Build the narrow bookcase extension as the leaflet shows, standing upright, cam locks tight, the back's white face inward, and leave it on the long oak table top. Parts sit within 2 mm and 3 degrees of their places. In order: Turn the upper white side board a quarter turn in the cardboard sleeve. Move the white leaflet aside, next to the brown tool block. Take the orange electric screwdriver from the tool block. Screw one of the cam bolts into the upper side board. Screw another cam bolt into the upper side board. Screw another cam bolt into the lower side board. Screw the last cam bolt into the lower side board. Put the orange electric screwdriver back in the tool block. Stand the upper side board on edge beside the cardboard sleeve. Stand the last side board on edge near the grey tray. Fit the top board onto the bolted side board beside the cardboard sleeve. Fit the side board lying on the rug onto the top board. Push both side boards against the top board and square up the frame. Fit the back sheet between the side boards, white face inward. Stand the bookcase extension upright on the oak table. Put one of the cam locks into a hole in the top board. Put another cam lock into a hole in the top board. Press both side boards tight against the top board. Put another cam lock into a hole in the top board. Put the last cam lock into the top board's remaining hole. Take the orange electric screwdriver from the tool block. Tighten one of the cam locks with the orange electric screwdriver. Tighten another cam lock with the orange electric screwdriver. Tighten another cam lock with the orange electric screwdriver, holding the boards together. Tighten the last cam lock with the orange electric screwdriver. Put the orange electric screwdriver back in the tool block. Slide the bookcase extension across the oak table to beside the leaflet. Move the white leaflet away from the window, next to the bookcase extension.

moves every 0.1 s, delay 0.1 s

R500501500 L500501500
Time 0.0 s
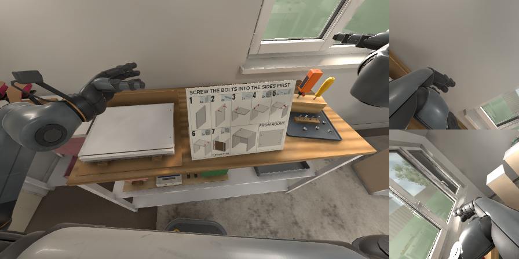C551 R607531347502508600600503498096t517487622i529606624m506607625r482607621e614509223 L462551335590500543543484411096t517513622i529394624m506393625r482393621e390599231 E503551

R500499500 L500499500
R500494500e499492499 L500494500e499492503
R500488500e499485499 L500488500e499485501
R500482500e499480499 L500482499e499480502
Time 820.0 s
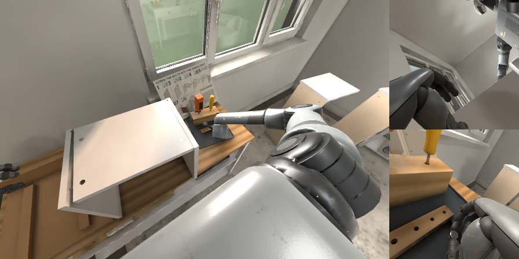C554 R541691382482597516566500576003t517531608i525558610m506544575r487540567e585584319 L372601279571550549459587472049t517486623i527420625m506420624r487460567e380562196 E467554

Rt501501499i500499498m500500498
Rt501504498i500497497m500500497r500500497
Rt501505498i500496497r500500497
Rm500500497r500500497
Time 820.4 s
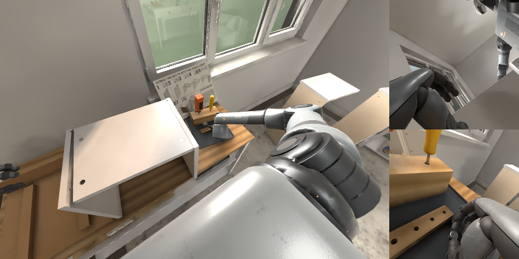C554 R541691382482597516566500576003t517531607i525557608m506544573r487540565e585584319 L372601279571550549459587472049t517486623i527420625m506420624r487460567e380562196 E467554

Rt501506498i500494498m500500497r500500497
Rm500500497r500500497
Rm500500497r500500497
Rm500500497r500500497
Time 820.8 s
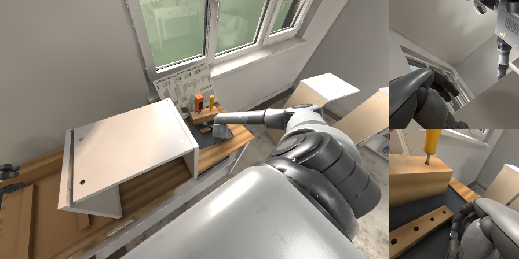C554 R541691382482597516566500576002t517531607i525556609m506544570r487540562e585584319 L372601279571550549459587472049t517486623i527420625m506420624r487460567e380562196 E467554

R500501500500501500500
R500500499500504500500t501506498m500500497r500501497
R499499498500508500500
R498499496500513500500
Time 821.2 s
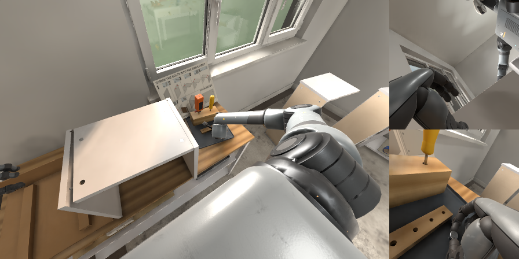C554 R541690381483597517569500573002t517531607i525556609m506544566r487541558e585584319 L372601279571550549459587472049t517486623i527420625m506420624r487460567e380562196 E467554

R497500496500516500500m500501498r500501499
R497501496500516500500
R498501496500516500500
R499501496500517500500
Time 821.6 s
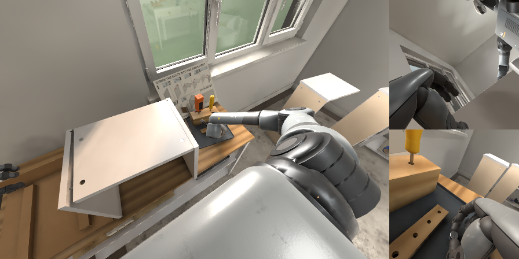C554 R540690380487597520583500555002t517531607i525556609m506545564r487542557e582587319 L372601279571550549459587472049t517486623i527420625m506420624r487460567e380562196 E467554

R497501496499517500500e488504505
R497502496499517500500e487501508
R497502496500517500500e487502506
R498501496500517499500e489505503
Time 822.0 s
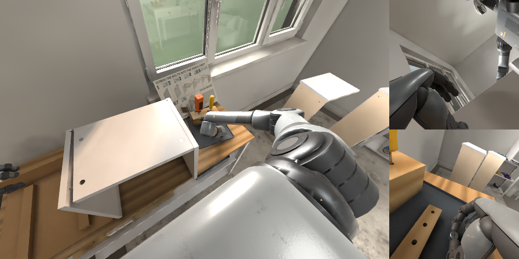C554 R539690378492597523595500532002t517531607i525556609m506545564r487542557e577590321 L372601279571550549459587472049t517486623i527420625m506420624r487460567e380562196 E467554

R498500497500516500500
R498502496500516500500
R498502496499516500500
R498502497499513500500
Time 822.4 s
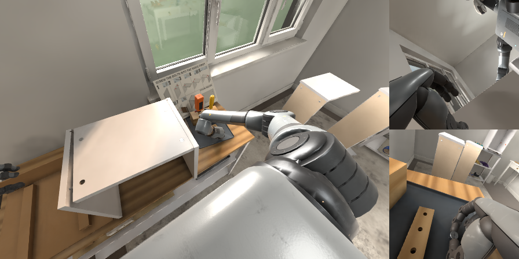C553 R538690376498597524600500507002t517532607i525556609m506545564r487542557e572593322 L372601279571550549459587472049t517486623i527420625m506420624r487460567e380562196 E467554

R498503498500510500500
hold
Re499496503
hold
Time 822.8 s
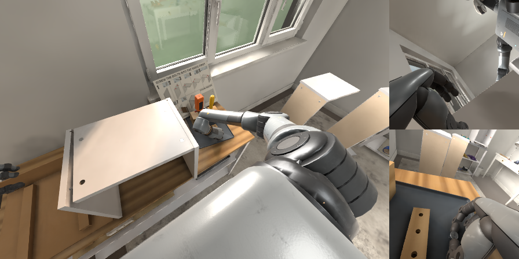C554 R538690375501597524600500495002t517532607i525556609m506545564r487542557e568595322 L372601279571550549459587472049t517486623i527420625m506420624r487460567e380562196 E467554

hold
Rt501504499i500496498m500500499
Rt500501499i500498499m500500499
Rt500499500i500501500m500500501
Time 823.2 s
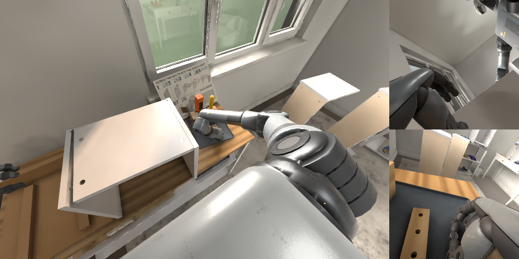C554 R538691375501597524600500495003t517531607i525556609m506545564r487542557e568594322 L372602279571550549459587472049t517486623i527420625m506420624r487460567e380562196 E467554

Rt500499500m500500501
Rt500498500i500502500
Rt500497500i500502500
Rt501494500i501508500m500500501r500499501
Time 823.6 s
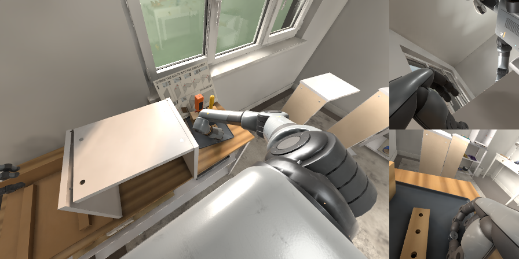C554 R538691375501597524600500495006t516529607i525558609m506545564r487542557e568594322 L372601279571550549459587472049t517486623i527420625m506420624r487460567e380562196 E467554

Ri501509500m500499505r500499505
Rt501498500m500499507
Rm500499507r500499506
Rm500500506r500499505
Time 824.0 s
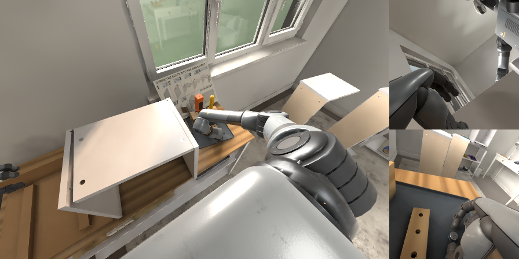C554 R538691375501597524600500495014t517525607i526567609m506544570r487541561e568594322 L372601279571550549459587472049t517486623i527420625m506420624r487460567e380562196 E467554

Rr500499504
Rr500500503
hold
R500500500
R500494500
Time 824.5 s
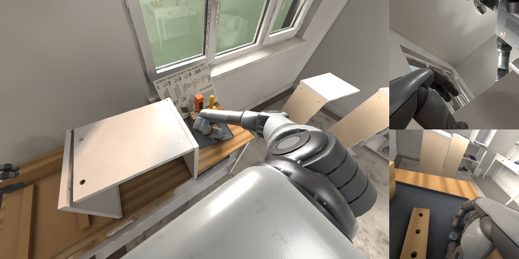C554 R538691375501597524600500495014t517525607i526567609m506544574r487540566e568594322 L372601279571550549459587472049t517486623i527420625m506420624r487460567e380562196 E467554

R501488500500499500500
R502489500500493500500
R503494500500486500500
R503498500500483500500
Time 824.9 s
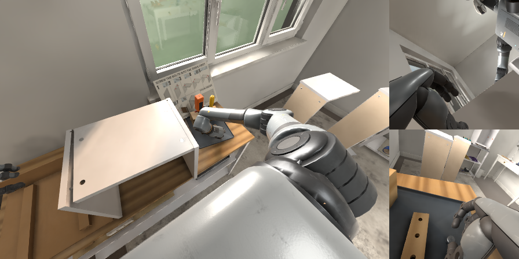C554 R538686375500597524600500500014t517525607i526567609m506544574r487540567e571591323 L372602279571550549459587472049t517486623i527420625m506420624r487460567e380562196 E467554

R503499499500483500500
R502500499500482500500
R502500500500481500500
R503500500500481500500
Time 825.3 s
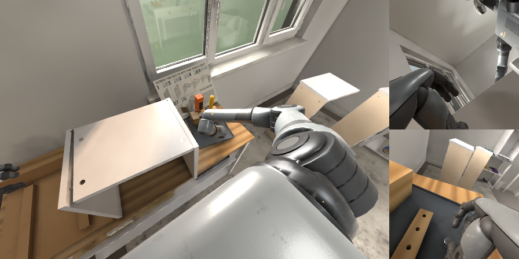C554 R539685375494597523597500526014t517525607i526567609m506544574r487540567e577587322 L372601279571550549459587472049t517486623i527420625m506420624r487460567e380562196 E467554

R503500500501481500500
R503500500501481500500
R503500500500481500500
R503500500500482500500
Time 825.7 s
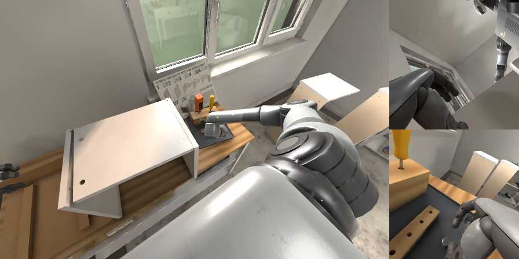C554 R540685375487597521585500553014t517525607i526567609m506544574r487540567e583582322 L372601279571550549459587472049t517486623i527420625m506420624r487460567e380562196 E467554

R502500500500482500500
R502500500500481500500
R502499500500481500500
R503500500500483500500
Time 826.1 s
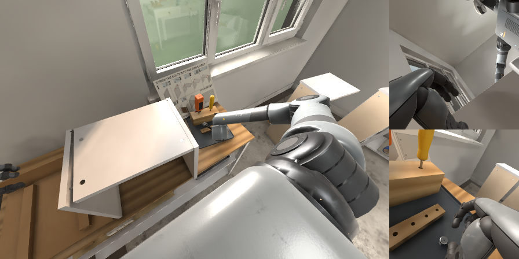C554 R541684375482597516567500575014t517525607i526567609m506544574r487540567e588576321 L372601279571550549459587472049t517486623i527420625m506420624r487460567e380562196 E467554

R503500500500486500500
R501501500500492501500
hold
hold
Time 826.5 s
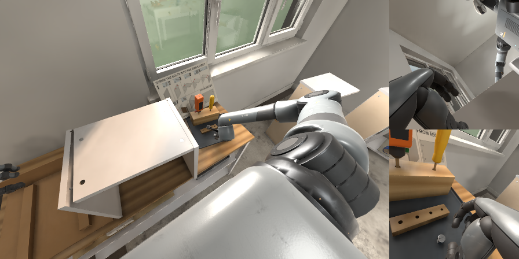C553 R541684375479597512550500587014t517525607i526567609m506544574r487540567e591573320 L372601279571550549459587472049t517486623i527420625m506420624r487460567e380562197 E467554

hold
hold
R496505503
R492509506i500499499
R492511506i500499500
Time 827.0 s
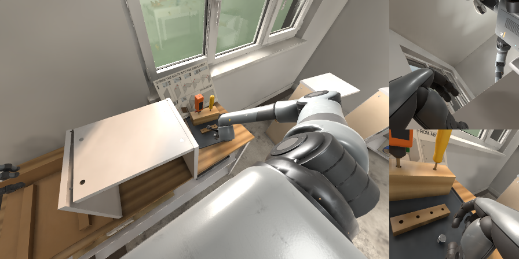C553 R541685375479597512550500587014t517525607i526567609m506544574r487540567e590573320 L372601279571550549459587472049t517486623i527420625m506420624r487460567e380562197 E467554

R494512505
R497512503t500502500i500498500r500500499
R499510500t500501500i500499500r500500501
R500506500r500500501
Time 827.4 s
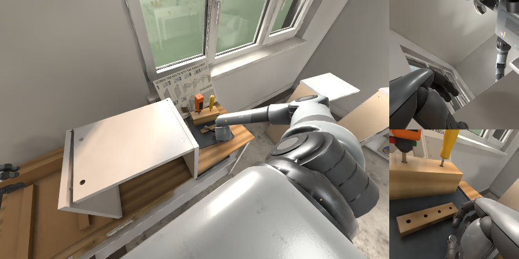C554 R538689377479597512550500587013t517525607i526566609m506544574r487540567e587578321 L372602279571550549459587472049t517486623i527420625m506420624r487460567e380562196 E467554

R500503500i500501500r500500501
hold
Rt500502500i500497500r500500499
Rt500504500i500495500
Rt500504500
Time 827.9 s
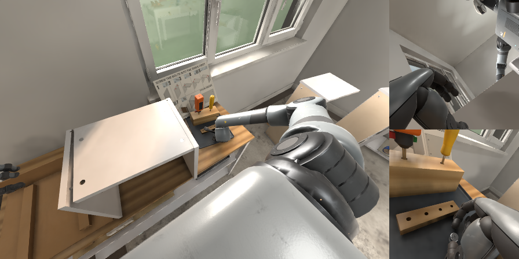C554 R538691377479597512550500587012t518526607i526566609m506544574r487540567e586579321 L372601279571550549459587472049t517486623i527420625m506420624r487460567e380562196 E467554

Rt500504500i500495500
Ri500495500
Ri500495500
Rt500502500i500495500
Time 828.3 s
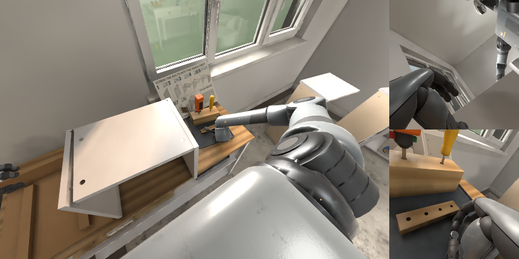C554 R538691377479597512550500587004t518531607i525559609m506544574r487540566e586579321 L372601279571550549459587472049t517486623i527420625m506420624r487460567e380562196 E467554

Rt500499500i500499499
Rt501502499i500498498m500500498r500500498
Rt501504497i500496496m500500497r500500497
Ri500496497
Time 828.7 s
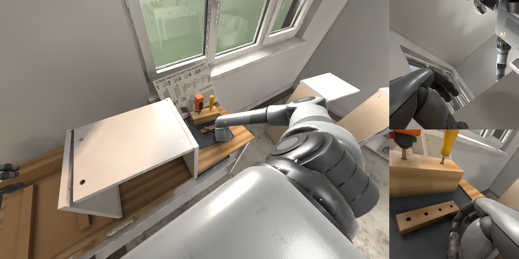C553 R538690377479597512550500587004t517530608i525557609m506544574r487540566e586579321 L372601279571550549459587472049t517486623i527420625m506420624r487460567e380562197 E467554

Rt501506498i500494498m500500497r500500497
Rm500500497r500500497
Rm500500497
Rm500500497r500500497
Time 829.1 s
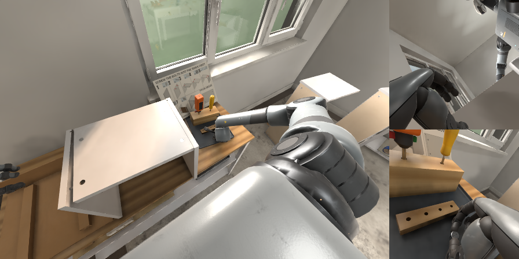C554 R538691377479597512550500587002t517532607i525556609m506544570r487540562e586579321 L372601279571550549459587472049t517486623i527420625m506420624r487460567e380562196 E467554

R500500500
R500492500m500500497r500501497
R500481499
R496469496500499500500
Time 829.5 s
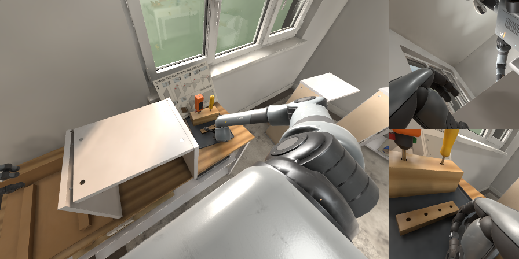C554 R538689377479597512550500586002t517532607i525556609m506544567r487541559e587578321 L372601279571550549459587472049t517486623i527420625m506420624r487460567e380562196 E467554

R493461493m500501498r500501498
R487456489500499500500
R483455485
R481455483
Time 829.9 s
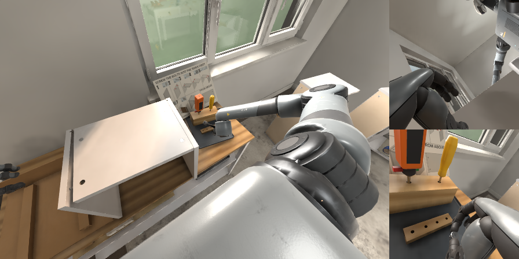C554 R535672375479597512549500587002t517532607i525556609m506545564r487542557e592567321 L372601279571550549459587472049t517486623i527420625m506420624r487460567e380562196 E467554

R480454482500499500500
R480453482
R480453483500499500500
R481454483
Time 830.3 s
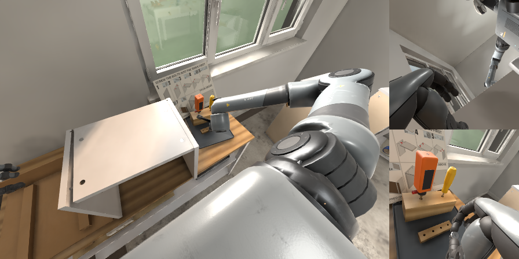C554 R526652367479597512549500587002t517532607i525556609m506545564r487542556e594556320 L372601279571550549459587472049t517486623i527420625m506420624r487460567e380562196 E467554

R481454483499499499500
R480454483499499499500
R479455482500499500500
R479457481500499500500
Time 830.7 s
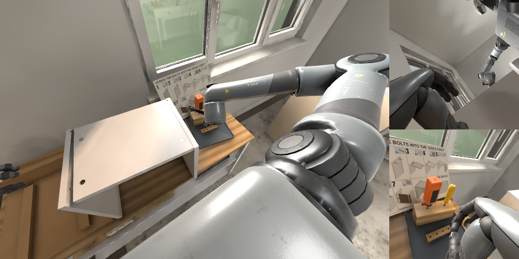C554 R517631360479597512548500588002t517532607i525556609m506545564r487542556e595547320 L372601279571550549459587472049t517486623i527420625m506420624r487460567e380562196 E467554

R477458479
R474461477500499500500
R471464475
R469469472499499500500
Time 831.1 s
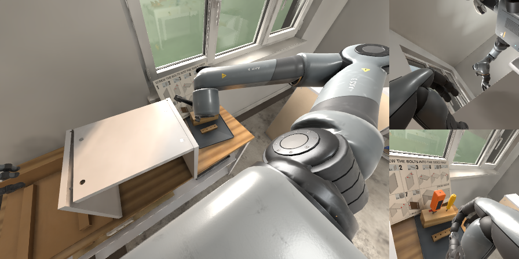C553 R507612351479597512547499588002t517532607i525556609m506545564r487542556e591545323 L372601279571550549459587472049t517486623i527420625m506420624r487460567e380562197 E467554

R466474469
R463480467500499500500e451514530
R462485466e441501528
R461490465500499500500e435488524
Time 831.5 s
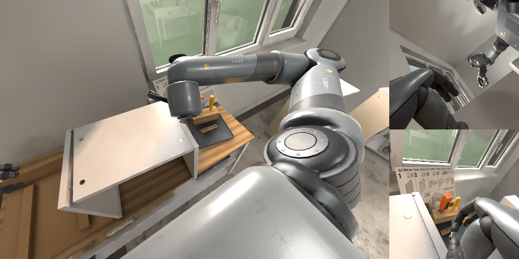C554 R492599337478597511545500589002t517532607i525556609m506545564r487542556e575552334 L372601279571550549459586472049t517486623i527420625m506420624r487460567e380562196 E467554

R460493463e431477517
R460495463e431469509
R460497463500499500500e430470500
R460497462e432475492
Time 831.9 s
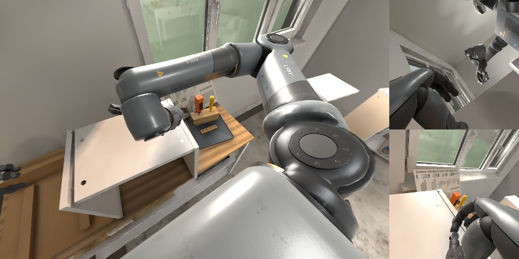C553 R475596321478597511545500589002t517532607i525556609m506545564r487542556e546544341 L372602279571550549459586472049t517486623i527420625m506420624r487460567e380563197 E467553

R459496462499499500500e436473485
R460498463e442469478
R460498464e446467471
R460498463500499500500e451466466
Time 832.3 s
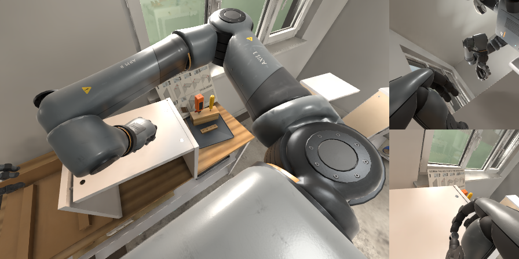C554 R457594305479597511544500590002t517532607i525556609m506545564r487542556e517532335 L372601279571550549459586472049t517486623i527420625m506420624r487460567e380562196 E467554

R460499463e456467460
R461499463e461469455
R462499465499499500500e467473454
R467505469e473480456
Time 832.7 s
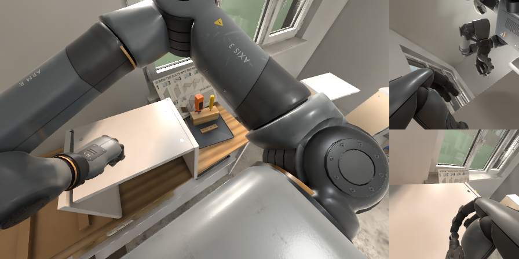C554 R439593289479597511544499590002t517532607i525556609m506545564r487542556e496519317 L372601279571550549459587472049t517486623i527420625m506420624r487460567e380562196 E467554

R473511475e478492465
R482514483499499501500
R489514491
R495509497
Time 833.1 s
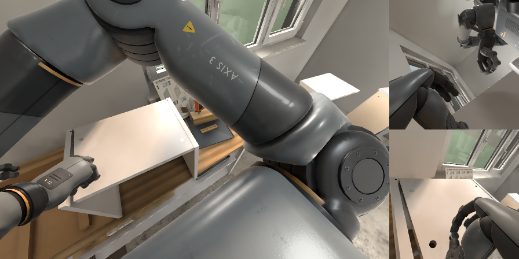C553 R427596278479597511543499590002t517532607i525556609m506545564r487542556e485516302 L372601279571550549459587472049t517486623i527420625m506420624r487460567e380562197 E467554

hold
R501501500
hold
R500501500
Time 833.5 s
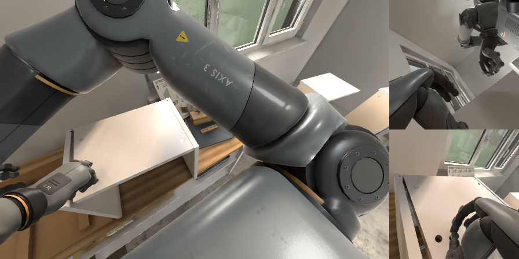C554 R425598277478597510543500590002t517532607i525556609m506545564r487542556e484517301 L372601279571550549459587472049t517486623i527420625m506420624r487460567e380562196 E467554

R495504502500499500500
R489507505
R488509505500499500500
R491510504500499500500
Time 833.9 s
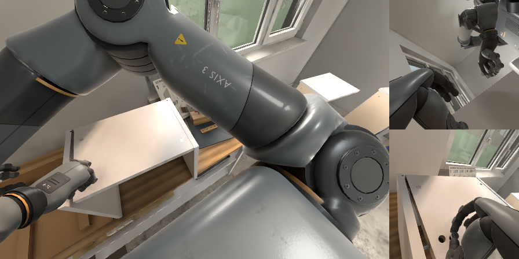C553 R423599278478597510542500591002t517532607i525556609m506545564r487542556e483518300 L372601279571550549459587472049t517486623i527420625m506420624r487460567e380562197 E467554

R495510502500499500500
R499508500e499507503
R500505500e500506504
hold
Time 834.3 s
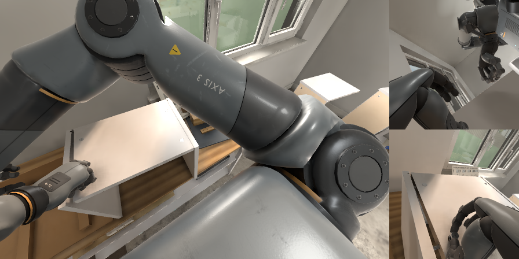C553 R420603279478597510541500591002t517532607i525556609m506545564r487542556e482522300 L372601279571550549459587472049t517486623i527420625m506420624r487460567e380562197 E467554

hold
Rt501505499i500494497m500500499r500501500
hold
R501502501
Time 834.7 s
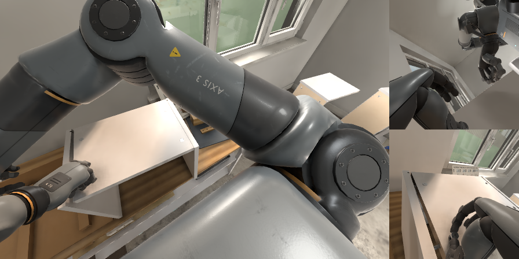C553 R420603279478597510541500591002t517532607i525556609m506545564r486543556e481522301 L372601279571550549459587472049t517486623i527420625m506420624r487460567e380562196 E467554

R501503501
R500503501
hold
hold
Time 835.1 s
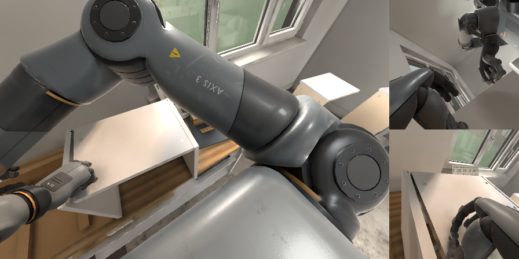C554 R420604279478597510541500591002t517532607i525556609m506545563r486543556e481523301 L372601279571550549459587472049t517486623i527420625m506420624r487460567e380562196 E467554

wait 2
R501502500
R500503500
R500503500
hold
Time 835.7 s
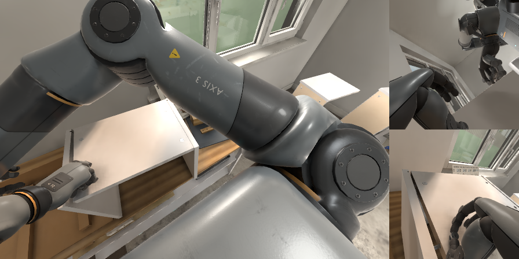C553 R420604279478597510541500591002t517532607i525556609m506545563r486543556e481523301 L372601279571550549459587472049t517486623i527420625m506420624r487460567e380562196 E467554

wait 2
Rt501502499i500497498
Rt500500501i500499500
Rt500499500i500501500
Rt500498500i500502500
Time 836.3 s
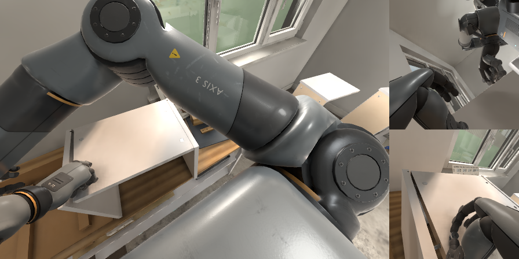C553 R420604279478597510541500591003t517532607i525557609m506545563r486543556e481523301 L372601279571550549459587472049t517486623i527420625m506420624r487460567e380562196 E467554

Rt500497500i500502499
Rt500496500i500503499
Rt500495501i500503500
hold
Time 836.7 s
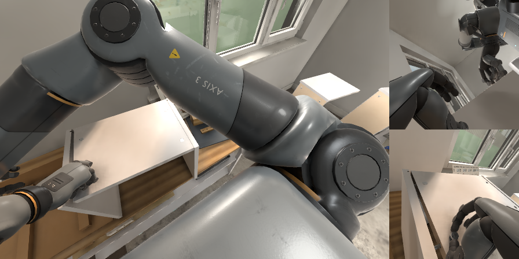C553 R420605279478597510541500591007t517529606i525560609m506545563r486543556e481523301 L372601279571550549459587472049t517486623i527420625m506420624r487460567e380562196 E467554

Rt500497501
R500502500t500497501
R500499501
R500494502
R501492502t500503501i499495500m500499512r500497510
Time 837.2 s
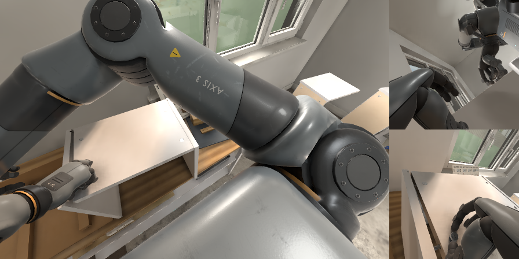C553 R420604280478597510541500591012t517525607i525561609m506545563r486543556e481523301 L372601279571550549459587472049t517486623i527420625m506420624r487460567e380562196 E467554

R501496501t500504500
Rt500505500i499495500
Rt500505500i499494500
Rt500504500
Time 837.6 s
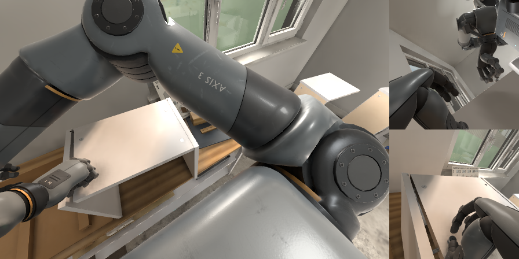C553 R420602280478597510541500591005t517529608i525556609m506544575r487540566e482522301 L372601279571550549459587472049t517486623i527420625m506420624r487460567e380562196 E467554

Rt500504500i499495500
Rt501500499i500499499m500500499
Rt501501498i500498497m500500497r500500498
Rt501503497i500497496r500500497
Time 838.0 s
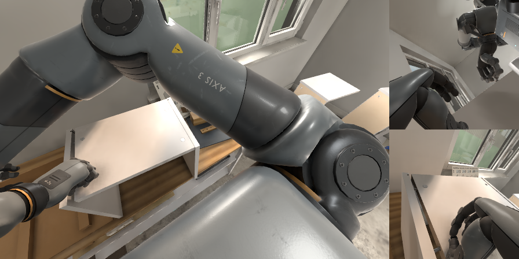C553 R420602280478597510541500591000t517532608i524551609m506544575r487540566e482522301 L372601279571550549459587472049t517486623i527420625m506420624r487460567e380562196 E467554

Rt501507498i500494497m500500497
Rm500500497r500500497
Rm500500497r500500497
R500502500t499503502i500503503m500500504r500500504
R500505500t499504501
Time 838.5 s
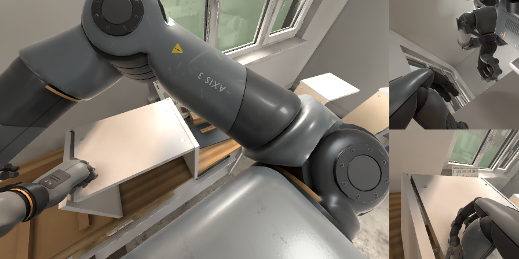C553 R420602280478597510541500591000t518536606i524548606m506544570r487540562e482522301 L372601279571550549459587472049t517486623i527420625m506420624r487460567e380562196 E467554

R501507500i500502502
R501508500t500505500
R500508500t500501499i500498499
R500508500t501502499i500497498m500500497r500500498
